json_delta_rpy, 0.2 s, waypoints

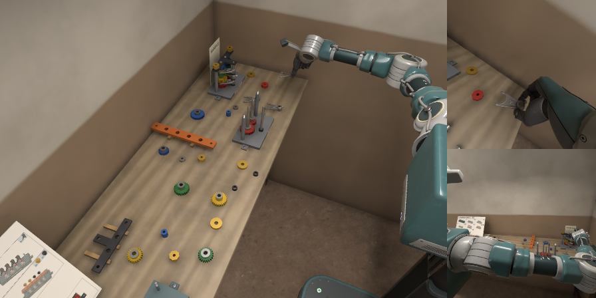R 510 -661 107, 19 2 -98, 12 -99 1, 7, tips 15 32 124, 16 64 125, 7 45 64, -10 42 57, -22 41 52. Base. Camera 320 546 924, 27 -62 -74, -92 -39 0

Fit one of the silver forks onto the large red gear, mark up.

{"arm": {"position": {"x": 5.7, "y": 45.0, "z": 30.7}, "rotation": {"roll": 0.3, "pitch": -1.8, "yaw": 3.0}, "grip": 0.00, "thumb": {"thumb_x": 1.0, "thumb_y": 12.0, "thumb_z": -3.5}, "index": {"index_x": 1.4, "index_y": -12.5, "index_z": -3.5}, "middle": {"middle_x": 0.0, "middle_y": 0.4, "middle_z": -0.9}, "ring": {"ring_x": -0.2, "ring_y": 0.1, "ring_z": -0.2}, "little": {"little_x": 0.2, "little_y": 0.4, "little_z": -0.4}}}
